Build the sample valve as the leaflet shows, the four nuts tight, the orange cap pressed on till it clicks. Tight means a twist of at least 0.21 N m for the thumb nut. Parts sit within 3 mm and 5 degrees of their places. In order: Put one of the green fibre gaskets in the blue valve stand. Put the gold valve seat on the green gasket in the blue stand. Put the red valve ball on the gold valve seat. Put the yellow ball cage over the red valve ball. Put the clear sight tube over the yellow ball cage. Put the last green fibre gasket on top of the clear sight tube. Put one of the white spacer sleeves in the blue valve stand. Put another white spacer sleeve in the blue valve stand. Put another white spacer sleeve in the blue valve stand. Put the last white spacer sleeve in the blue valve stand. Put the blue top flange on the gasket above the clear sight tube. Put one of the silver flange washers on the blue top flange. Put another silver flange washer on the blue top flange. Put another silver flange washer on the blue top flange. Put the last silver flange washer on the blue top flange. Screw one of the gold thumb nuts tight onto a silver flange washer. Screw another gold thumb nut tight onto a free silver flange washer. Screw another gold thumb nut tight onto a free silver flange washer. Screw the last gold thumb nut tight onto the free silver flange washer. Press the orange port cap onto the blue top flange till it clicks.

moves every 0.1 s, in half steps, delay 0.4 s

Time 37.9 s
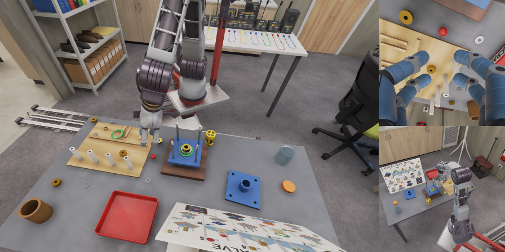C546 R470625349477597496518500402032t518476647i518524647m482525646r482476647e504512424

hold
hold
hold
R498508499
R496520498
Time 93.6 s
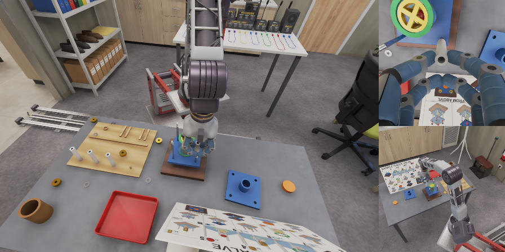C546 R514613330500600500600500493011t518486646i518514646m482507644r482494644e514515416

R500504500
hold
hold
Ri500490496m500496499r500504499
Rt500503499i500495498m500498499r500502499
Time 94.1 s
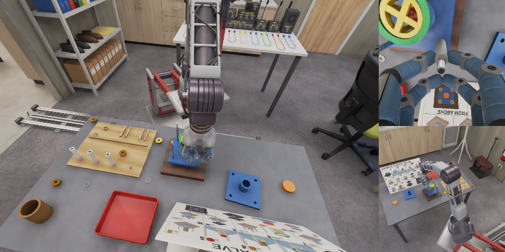C546 R514620330500600500600500493011t518486646i518514646m482507644r482494644e514516414

Rt500501500i500500501m500500499r500500499
Rt500499500i500501500m500501500r500499500
Ri500501500m500501500r500499500
Rt500499499i500501499m500501500r500499500
Rt500499500m500502500r500498500
Rt500495500i500505500m500506501r500494501
Rt500494500i500505500m500509501r500490501
Rt500496500m500509502r500490502
Rm500507502
R500486500r500496501
R500464500
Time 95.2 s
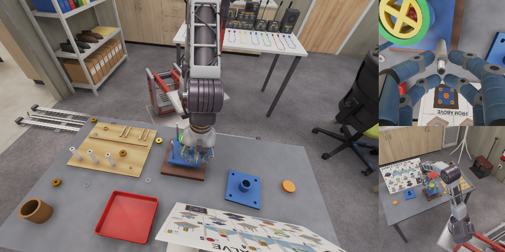C546 R514620330500600500600500493022t518481646i518519646m482513645r482488645e514516414

R500442500m500502500r500498500
R500430500m500501500
R493432501
R477446502500502500500
R449466503500504500500
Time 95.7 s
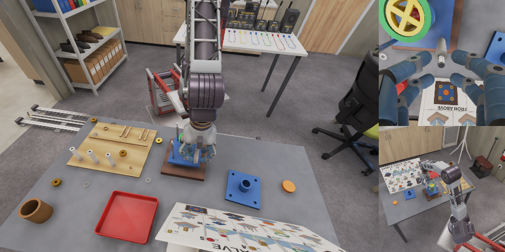C546 R514612330500600500600500493025t518479646i518521646m482520646r482480646e514515416

R419482506500506500500
R391496508500508500500
R374512510500508500500
R365522510500508500500
R360530510502510501500
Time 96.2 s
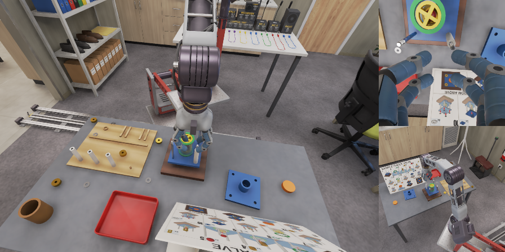C546 R502602331500600500600500490025t518479646i518521646m482520646r482480646e511514420

R361536508501510503500
R365540510499508502500
R367544511499508502500
R369546510499508502500
R382548508499508502500
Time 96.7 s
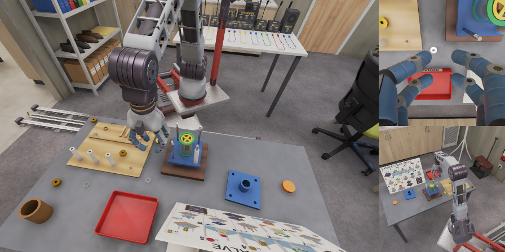C546 R472607332501600500599499483025t518479646i518521646m482520646r482480646e499517416

R400546508499508502500
R425544507
R448538505501504503500
R470530503
R487516500500502500500
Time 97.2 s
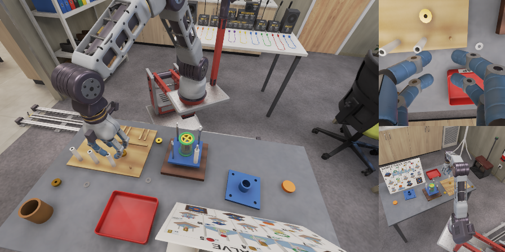C546 R439620333500600500597499476025t518479646i518521646m482520646r482479646e484524410

hold
hold
hold
R502508501
R503520499
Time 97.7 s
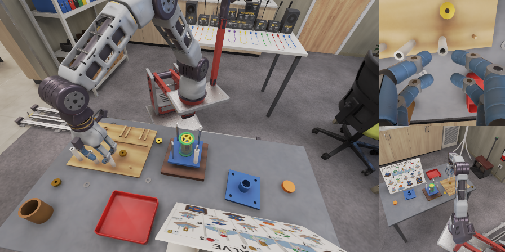C546 R433625334500600500597500474025t518479646i518521646m482520646r482480646e479527407

R503528499
R500532500
R500528500
R500524500
R502516501
R500512500
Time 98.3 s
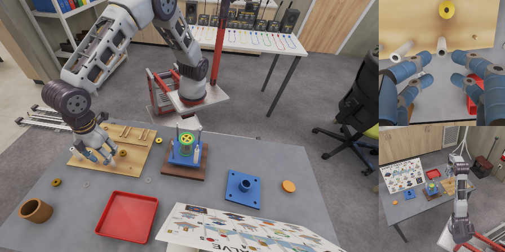C546 R434628333500600500597500474025t518479646i518521646m482520646r482480646e479528406

hold
hold
hold
Rt500503500i500497500m500497500r500502500
Rt500505500i500496500m500495500r500504500
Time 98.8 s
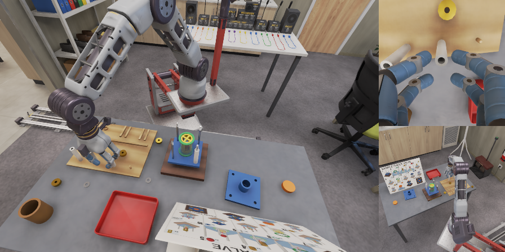C546 R434633333500600500597500474025t518479646i518521646m482520646r482480646e478530405

Ri500496500
Rt500505500i500496500m500495500r500504500
Rt500505500i500496500m500495500r500504500
Rt500505500i500496500m500495500
Rt500499500i500501500m500496500r500504500
Rt500499500r500504501
